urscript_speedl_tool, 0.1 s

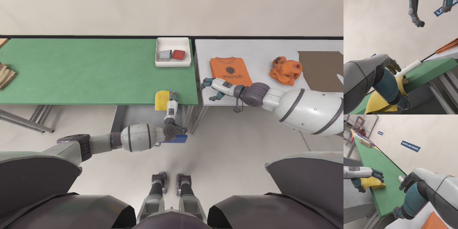R 214 569 436, -30 90 31, -64 -43 64, 60, tips 21 18 153, 30 98 154, 6 99 155. L 10 702 455, 1 64 77, 0 77 -64, 99, tips 21 1 154, 30 -118 155, 6 -118 155. Base. Head 0 63. Camera 1515, 0 89 45, 100 0 0

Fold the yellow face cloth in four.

speedl(in_tool([0.000, 0.000, 0.000, 0.00, 0.00, 0.00]), a=5) # right
rq_move(126) # right
set_thumb([0.000, 0.000, 0.000]) # right
set_index([0.000, 0.000, 0.000]) # right
set_middle([0.000, 0.000, 0.000]) # right
speedl(in_tool([-0.001, 0.002, -0.035, 0.10, 0.00, 0.00]), a=5) # left
rq_move(54) # left
set_thumb([-0.001, -0.023, -0.002]) # left
set_index([0.000, 0.019, 0.000]) # left
set_middle([0.000, 0.010, 0.000]) # left
set_base([0.000, 0.000, 0.00])
set_head([0.00, 0.00])
